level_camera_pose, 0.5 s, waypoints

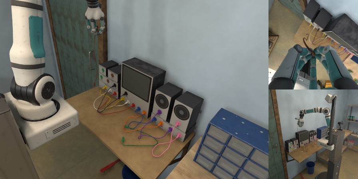R -202 303 1063, 6 98 19, 46 14 -88, 11, tips 0 -15 144, 14 -5 144, 8 8 146, -8 11 144, -10 -4 145. Base. Camera 853, 4 55 83, 100 -7 0
R449576516506598519546514412011t500500500i500500500m500500500r500500500l500500500 B500500500

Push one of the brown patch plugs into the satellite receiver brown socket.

R449576516506598519546514412000t502514491i475495484m476477473r508492494l527515475
